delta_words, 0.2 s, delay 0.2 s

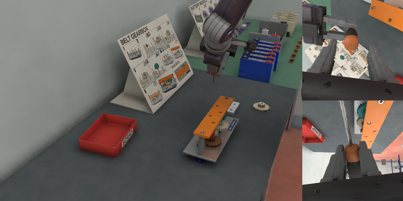R 220 486 1126, -33 76 -56, 93 15 -33, 26. L 204 411 1036, 15 67 73, -34 73 -60, 56. Base. Camera 1541, 1 47 88, 100 -2 0

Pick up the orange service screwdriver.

R left 6 up 25 near 27 close 26 L right 3 down 25 away 32 B500500500
